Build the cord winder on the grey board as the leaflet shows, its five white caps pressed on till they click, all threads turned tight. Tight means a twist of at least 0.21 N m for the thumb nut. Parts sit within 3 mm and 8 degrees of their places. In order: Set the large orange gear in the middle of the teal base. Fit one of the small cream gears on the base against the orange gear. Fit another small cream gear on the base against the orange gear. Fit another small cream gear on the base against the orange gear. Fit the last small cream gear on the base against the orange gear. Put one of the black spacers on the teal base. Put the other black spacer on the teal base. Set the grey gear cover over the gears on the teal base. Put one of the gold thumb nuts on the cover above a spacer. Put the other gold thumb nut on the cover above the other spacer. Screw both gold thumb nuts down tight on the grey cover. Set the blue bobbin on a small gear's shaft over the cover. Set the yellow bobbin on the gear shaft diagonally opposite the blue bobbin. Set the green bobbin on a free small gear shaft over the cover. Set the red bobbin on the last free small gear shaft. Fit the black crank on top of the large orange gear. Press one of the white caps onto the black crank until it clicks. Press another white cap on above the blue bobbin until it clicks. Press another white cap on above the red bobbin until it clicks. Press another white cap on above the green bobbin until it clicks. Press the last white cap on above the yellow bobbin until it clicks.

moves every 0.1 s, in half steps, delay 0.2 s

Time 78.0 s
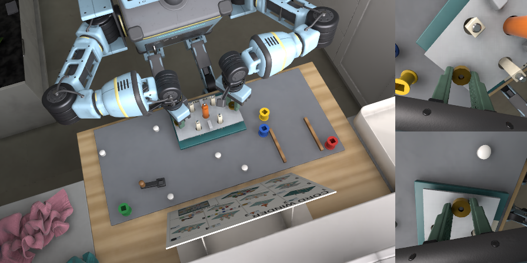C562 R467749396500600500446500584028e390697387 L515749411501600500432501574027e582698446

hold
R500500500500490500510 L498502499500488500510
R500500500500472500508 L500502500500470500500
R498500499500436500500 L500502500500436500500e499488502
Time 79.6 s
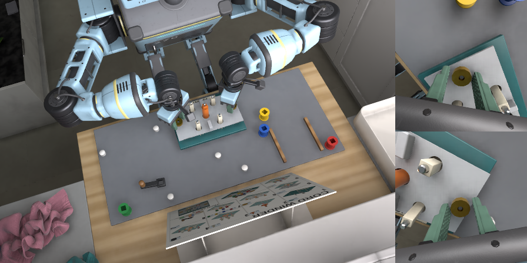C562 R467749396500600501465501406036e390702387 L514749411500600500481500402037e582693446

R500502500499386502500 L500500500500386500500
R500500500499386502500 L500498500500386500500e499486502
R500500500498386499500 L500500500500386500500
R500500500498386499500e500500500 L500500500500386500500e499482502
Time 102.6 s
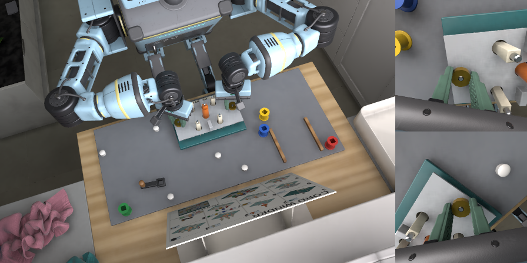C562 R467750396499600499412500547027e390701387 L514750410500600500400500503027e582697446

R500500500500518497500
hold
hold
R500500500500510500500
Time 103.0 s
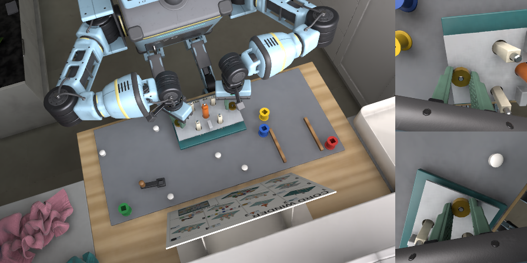C562 R467750396500600500420500560027e390701387 L514750410500600500400500503027e582697446

R500500500500522500500
R500500500500526500500
R500500500500524500500
R500500500500516500500
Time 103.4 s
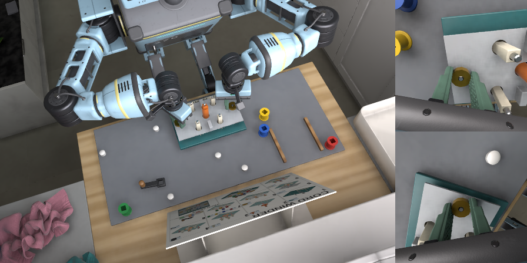C562 R467750396500600500428500569027e390701387 L514750410500600500400500503027e582697446

hold
hold
R500500500500502500512 L502500504500500500512
hold
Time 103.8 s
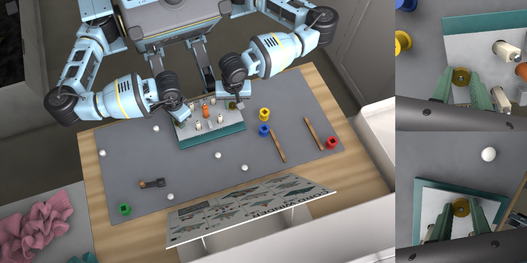C562 R467750396500600500432500573027e390701387 L514750410500600500400500503027e582697446

hold
hold
R500496500 L500496497
R497470495 L504474495e500482503
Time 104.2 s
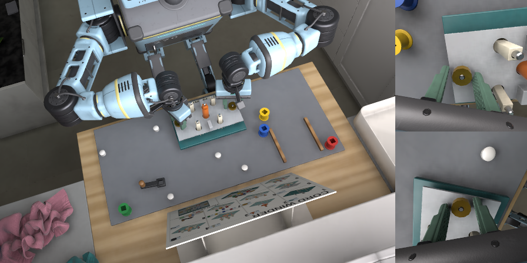C562 R467750396500600500432500574039e390701387 L515750411500600500400500503039e583697446

R491444483498496499517 L510452490500496500517e504468508
R473444456498478499500 L532458472500482500500
R456462430500462500500 L554478451500468500500
R451480413502458501500 L567498441500462500500
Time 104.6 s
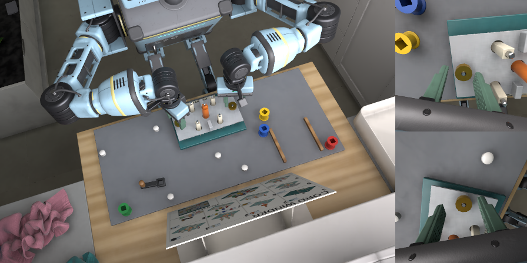C562 R464741392500600499428501569056e387697388 L518743408500600500400500498056e583693447

R448496411499462502500e460498512 L568506439500464500500
R447504409499462502500e463502511 L569510442500466500500
R445506411499462502500 L565514444500468500500
R448508411499460502500 L550522456498474499500
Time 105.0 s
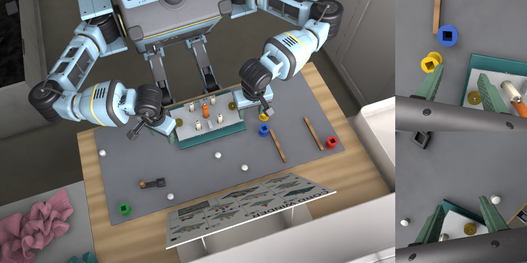C562 R453739373500600500410500545056e379697390 L532743395500600500404500471056e586694450

R448508411499460502500 L531524474498482499500
R447508412500460500500 L514514488498490499500
R445508411500460500500 L504506495
R447508412499462502500
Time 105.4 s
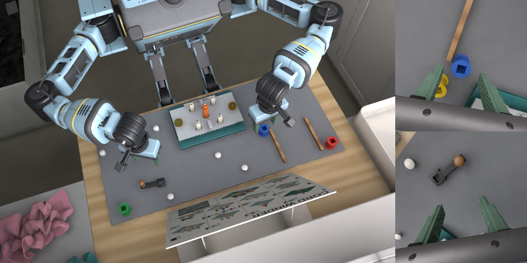C562 R442740353501600501401500516056e376699391 L540747388500600500410500457056e586697450

R450508412499466502500
R450514412499464502500
R452520416497464500500
R462528435497466500500
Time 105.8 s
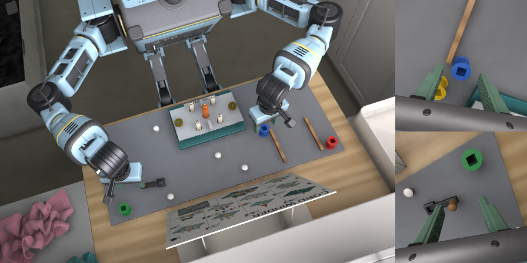C562 R430742334501600501401501489056e379701390 L540747388500600500410500457056e586697449

R475530457499472502500
R489520479499484502500
hold
hold
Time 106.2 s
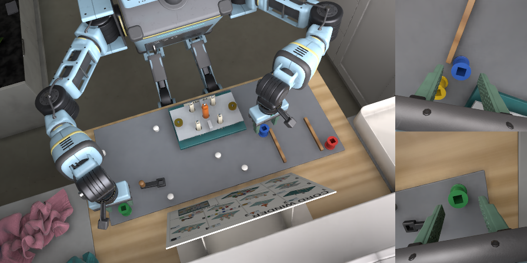C562 R424747324501600501405501470056e383702389 L540747388500600500410500457056e586697449

hold
R500500500 L500520500500504500500
L500540500500506500500
L500538500
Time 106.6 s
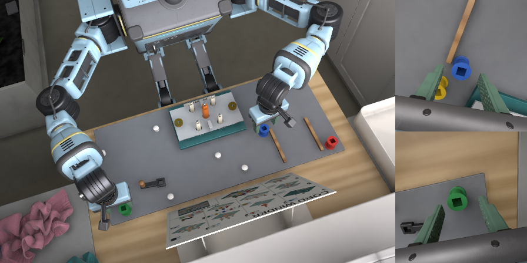C562 R424747324500600500405500470056e383702389 L540750388500600500409500459056e586697449

L500524500500502500500
L499510502
hold
L500500500
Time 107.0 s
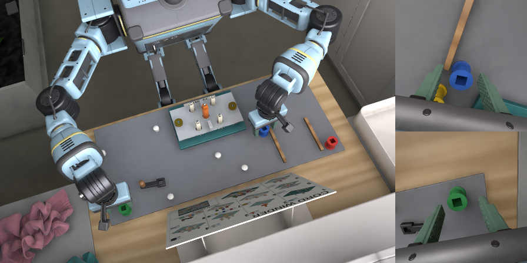C562 R424747324500600500405500470056e383702389 L540754388500600500408500460056e586700449

L501500498500500500460
L501500498500500500460
L500500500500500500460
L499500502500500500467
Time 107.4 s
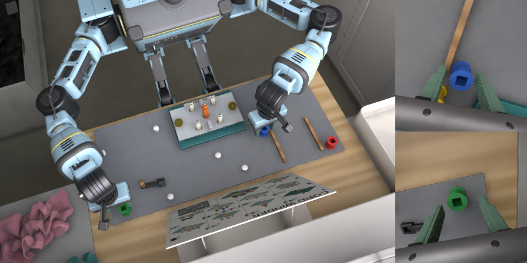C562 R424747324500600500405500470056e383702389 L540754388500600500408500460033e586700449

L499496502
L492470501
L480440502500502500500e492464497
Re501492498 L454430510500506500500
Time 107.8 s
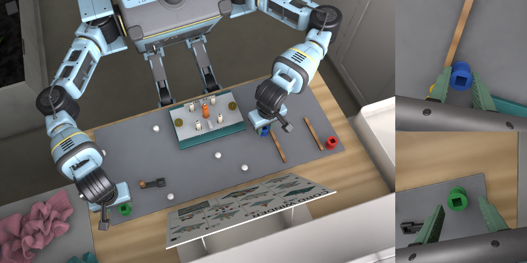C562 R425747324500600500405500470056e383702389 L539752388500600500408500460031e586699449

L431434517502508501500
L418442520502508501500
L413448520500508500500
L410454521500506500500
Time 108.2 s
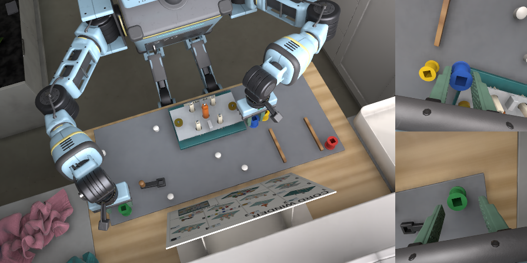C562 R424747324500600500405500470056e383702389 L524736392500600500406500465031e580691445

L407462521500506500500
L422484518500508500500
L440504514502508501500
L469512506
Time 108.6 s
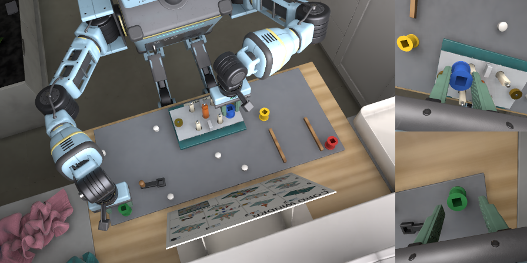C562 R424747324500600500405500470056e383702389 L507730396501600500405501470031e570686438

L490510503500502500500
hold
L500502500
hold
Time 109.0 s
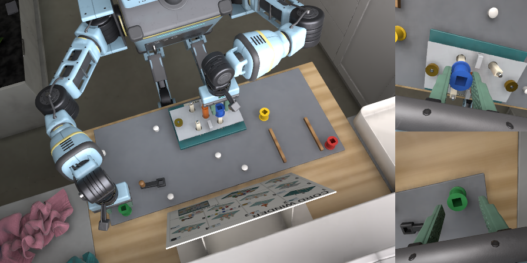C562 R424747324500600500405500470056e383702389 L503732397500600500404500472031e568687437

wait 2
L500502500
L500506500500498500500
L500510500
L500510500
L500510500
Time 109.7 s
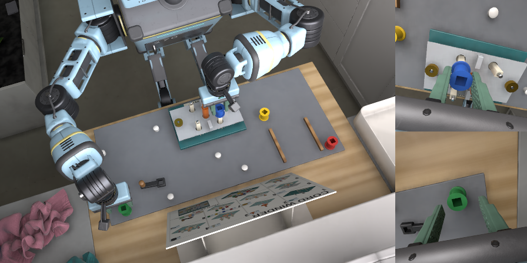C562 R424747324500600500405500470056e383702389 L503733397500600500404501471031e568687437

L500512500
L500512500
L500510500e503500500
L500510500e502498501
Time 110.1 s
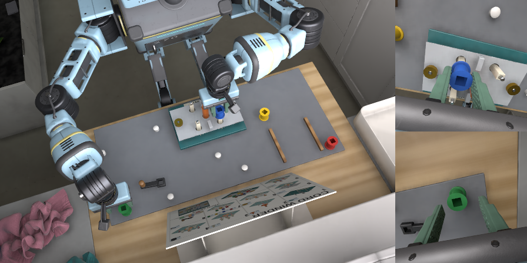C562 R424747324500600500405500470056e383702389 L503736397500600500404501471031e568689436

L500510500
hold
hold
hold
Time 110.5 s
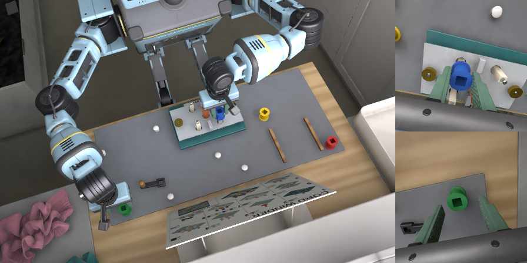C562 R424747324500600500405500470056e383702389 L503738397500600500404501471031e568689436

L500520500
L500538500
L500542500
L500534500
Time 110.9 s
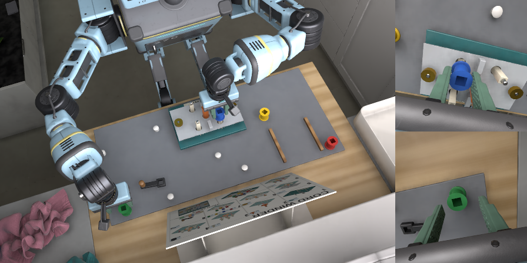C562 R424747324500600500405500470056e383702389 L503741397501600500404501471031e568691436

L500520500
hold
hold
L500504500500500500513
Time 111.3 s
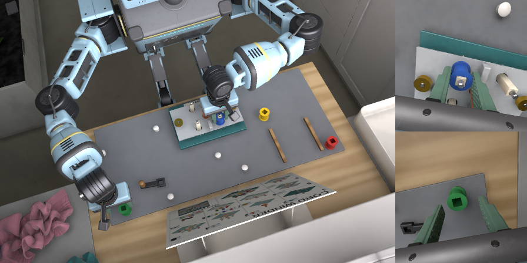C562 R424747324500600500405500470056e383702389 L503746397500600500404500471031e569694436

hold
hold
hold
L500494500
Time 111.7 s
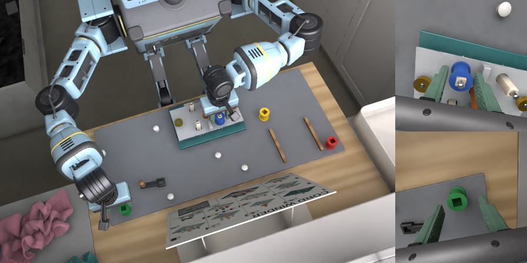C562 R424747324500600500405500470056e383702389 L503747397500600500404500471044e569694436

L500468500
L503440500500498500512
L528434504500490500500
L557444509500480500500
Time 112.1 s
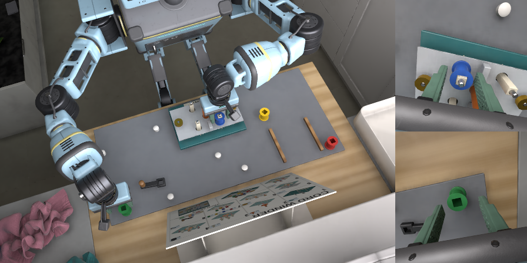C562 R424747324500600500405500470056e383702389 L503740397500600500404500471054e569691436

L579474516500474500500e556486545
L590498518500472500500e566496555
L596516517500472500500
L593526518502474501500
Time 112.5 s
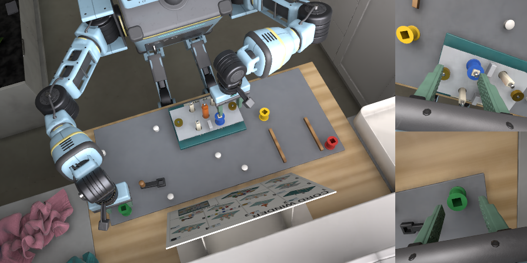C562 R424747324500600500405500470056e383702389 L516733399500600500410500457056e580687446

L586534517500472500500
L577544515501468498500
L555550511501478498500
L531546506
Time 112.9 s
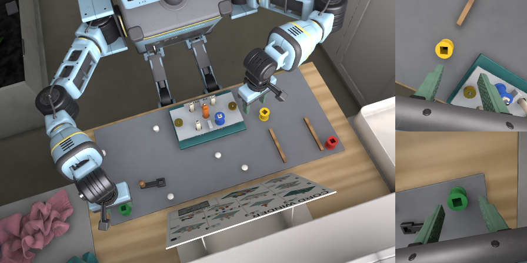C562 R424747324500600500405500470056e383702389 L536739403500600499421499438056e592693457

L510528503
L503508500500500500500
Le500490503
L500500500
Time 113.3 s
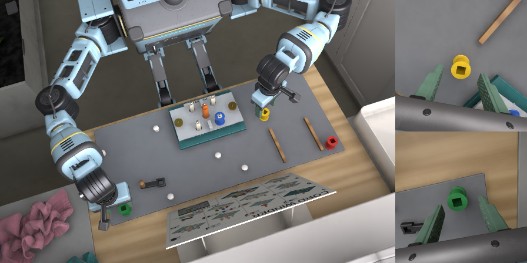C562 R424747324500600500405500470056e383702389 L542747404500600500426500433056e594696460

hold
hold
hold
L500520500500496500500
